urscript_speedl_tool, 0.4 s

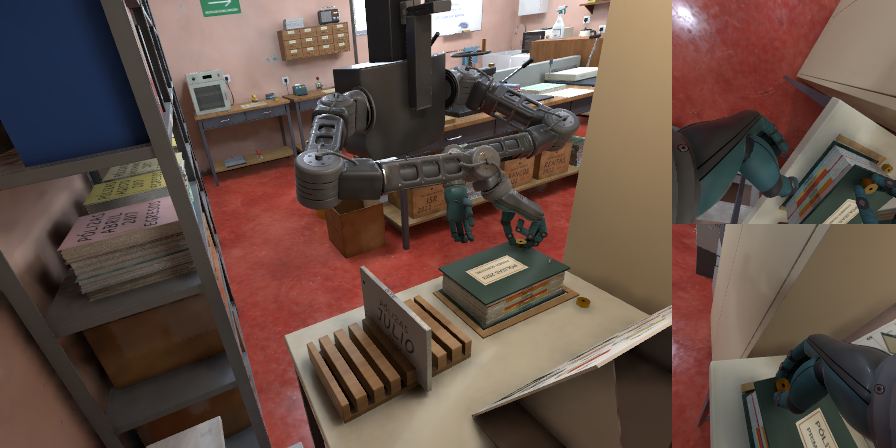R 381 481 758, 0 100 0, 93 0 -36, 16, tips 14 32 124, 24 63 125, 7 64 125, -10 43 56. L 304 509 879, -4 25 -97, -1 -97 -24, 41, tips 15 -19 124, 21 -74 125, 4 -75 125, -13 -75 121. Base. Camera 569, -6 45 89, 99 12 0

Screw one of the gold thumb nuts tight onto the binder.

speedl(in_tool([0.000, 0.001, -0.002, 0.01, 0.01, 2.02]), a=5) # right
rq_move(251) # right
set_thumb([0.000, 0.000, 0.000]) # right
set_index([0.000, 0.000, 0.000]) # right
set_middle([0.000, 0.000, 0.000]) # right
set_ring([0.000, 0.000, 0.000]) # right
speedl(in_tool([0.000, 0.000, 0.000, 0.00, 0.00, 0.00]), a=5) # left
rq_move(147) # left
set_thumb([0.000, 0.000, 0.000]) # left
set_index([0.000, 0.000, 0.000]) # left
set_middle([0.000, 0.000, 0.000]) # left
set_ring([0.000, 0.000, 0.000]) # left
set_base([0.000, 0.000, 0.000])
